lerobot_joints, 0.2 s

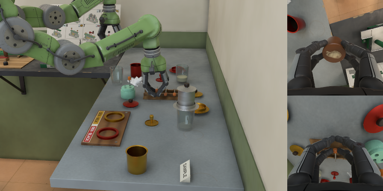R joints -13 20 27 61 140 123 -8, 610 -61 37, 14 8 -99, -93 37 -10, 0, tips 19 -6 146, 18 7 146, -18 12 146, -18 -12 146. L joints 22 9 63 43 116 154 53, 536 382 131, 0 -1 -100, -77 64 0, 30, tips 19 20 146, 18 -26 146, -18 -33 145, -18 28 146. Torso joints 737. Base. Camera 205 -1190 504, 28 89 -37, 95 -30 -1
{"right_j1.pos": -13.3, "right_j2.pos": 20.1, "right_j3.pos": 26.6, "right_j4.pos": 61.3, "right_j5.pos": 139.9, "right_j6.pos": 123.1, "right_j7.pos": -7.6, "right_grip.pos": 0, "right_thumb_x.pos": 18.7, "right_thumb_y.pos": -5.9, "right_thumb_z.pos": 145.8, "right_index_x.pos": 18.4, "right_index_y.pos": 6.6, "right_index_z.pos": 145.9, "right_middle_x.pos": -18.4, "right_middle_y.pos": 11.7, "right_middle_z.pos": 146.4, "right_ring_x.pos": -18.4, "right_ring_y.pos": -12.3, "right_ring_z.pos": 146.1, "left_j1.pos": 22.3, "left_j2.pos": 9.0, "left_j3.pos": 62.8, "left_j4.pos": 43.0, "left_j5.pos": 115.6, "left_j6.pos": 153.5, "left_j7.pos": 53.2, "left_grip.pos": 24, "left_thumb_x.pos": 18.7, "left_thumb_y.pos": 20.5, "left_thumb_z.pos": 145.6, "left_index_x.pos": 18.4, "left_index_y.pos": -25.8, "left_index_z.pos": 146.1, "left_middle_x.pos": -18.4, "left_middle_y.pos": -33.2, "left_middle_z.pos": 145.4, "left_ring_x.pos": -18.4, "left_ring_y.pos": 27.6, "left_ring_z.pos": 146.0, "t1.pos": 737.5, "forward.pos": 0.0, "left.pos": 0.0, "turn_left.pos": 0.0}

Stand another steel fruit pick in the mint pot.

{"right_j1.pos": -15.7, "right_j2.pos": 22.9, "right_j3.pos": 31.0, "right_j4.pos": 57.7, "right_j5.pos": 127.9, "right_j6.pos": 134.5, "right_j7.pos": -25.6, "right_grip.pos": 0, "right_thumb_x.pos": 18.7, "right_thumb_y.pos": -2.3, "right_thumb_z.pos": 144.0, "right_index_x.pos": 18.4, "right_index_y.pos": 1.9, "right_index_z.pos": 144.2, "right_middle_x.pos": -18.4, "right_middle_y.pos": 5.5, "right_middle_z.pos": 144.8, "right_ring_x.pos": -18.4, "right_ring_y.pos": -5.6, "right_ring_z.pos": 143.6, "left_j1.pos": 22.3, "left_j2.pos": 9.0, "left_j3.pos": 62.4, "left_j4.pos": 43.2, "left_j5.pos": 115.8, "left_j6.pos": 153.3, "left_j7.pos": 53.3, "left_grip.pos": 12, "left_thumb_x.pos": 17.8, "left_thumb_y.pos": 3.7, "left_thumb_z.pos": 139.1, "left_index_x.pos": 22.4, "left_index_y.pos": 7.2, "left_index_z.pos": 132.1, "left_middle_x.pos": -14.4, "left_middle_y.pos": -1.2, "left_middle_z.pos": 134.4, "left_ring_x.pos": -14.4, "left_ring_y.pos": -9.3, "left_ring_z.pos": 129.1, "t1.pos": 739.1, "forward.pos": 0.0, "left.pos": 0.0, "turn_left.pos": 0.0}
